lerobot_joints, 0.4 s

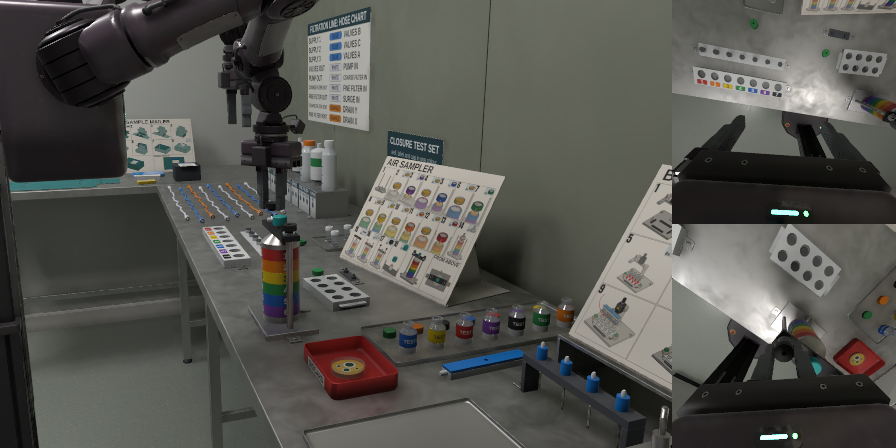R joints 116 23 -112 115 -69 17 -38, 401 -56 225, 0 0 -100, 62 -79 0, 27. L joints -22 138 34 113 -72 41 144, 435 272 366, 0 0 -100, 0 -100 0, 110. Torso joints 839. Base. Camera 22 -1150 454, 42 88 -23, 90 -43 1
{"right_j1.pos": 116.3, "right_j2.pos": 22.9, "right_j3.pos": -112.5, "right_j4.pos": 114.9, "right_j5.pos": -69.2, "right_j6.pos": 16.9, "right_j7.pos": -37.9, "right_grip.pos": 24, "left_j1.pos": -21.7, "left_j2.pos": 138.2, "left_j3.pos": 33.9, "left_j4.pos": 113.2, "left_j5.pos": -71.6, "left_j6.pos": 40.7, "left_j7.pos": 143.8, "left_grip.pos": 100, "t1.pos": 838.6, "forward.pos": 0.0, "left.pos": 0.0, "turn_left.pos": 0.0}

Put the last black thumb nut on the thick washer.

{"right_j1.pos": 115.4, "right_j2.pos": 22.7, "right_j3.pos": -113.0, "right_j4.pos": 114.7, "right_j5.pos": -68.8, "right_j6.pos": 15.9, "right_j7.pos": -37.9, "right_grip.pos": 0, "left_j1.pos": -21.7, "left_j2.pos": 138.2, "left_j3.pos": 33.9, "left_j4.pos": 113.2, "left_j5.pos": -71.6, "left_j6.pos": 40.6, "left_j7.pos": 143.8, "left_grip.pos": 100, "t1.pos": 838.6, "forward.pos": -0.2, "left.pos": 0.0, "turn_left.pos": 0.0}
